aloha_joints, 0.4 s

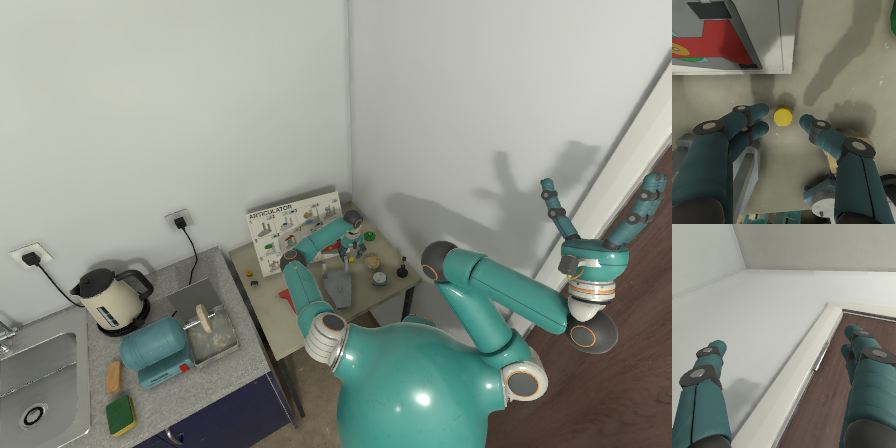R joints 159 -11 42 132 -32 -109 -12, 129 -207 1682, 63 14 77, -56 -61 57, 126, tips 0 -75 146, 12 74 147, -12 74 147. L joints 76 55 -59 78 -101 90 -26, 554 269 877, 0 3 -100, 45 -89 -2, 34, tips 0 26 146, 12 -25 147, -12 -25 147. Torso joints 467. Base. Camera -357 82 2045, 67 18 -72, 21 -98 -5
[1.321, 0.957, -1.022, 1.369, -1.758, 1.579, -0.445, 0.27, 0.000, 0.026, 0.146, 0.012, -0.025, 0.147, -0.012, -0.025, 0.147, 2.783, -0.184, 0.730, 2.301, -0.557, -1.895, -0.207, 1.00, 0.000, -0.075, 0.146, 0.012, 0.074, 0.147, -0.012, 0.074, 0.147, 0.467, 0.000, 0.000, 0.000]

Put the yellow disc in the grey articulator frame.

[1.305, 0.948, -1.029, 1.360, -1.769, 1.558, -0.449, 0.27, 0.000, 0.026, 0.146, 0.012, -0.025, 0.147, -0.012, -0.025, 0.147, 2.783, -0.184, 0.730, 2.301, -0.557, -1.895, -0.207, 1.00, 0.000, -0.075, 0.146, 0.012, 0.074, 0.147, -0.012, 0.074, 0.147, 0.467, 0.000, 0.000, 0.000]
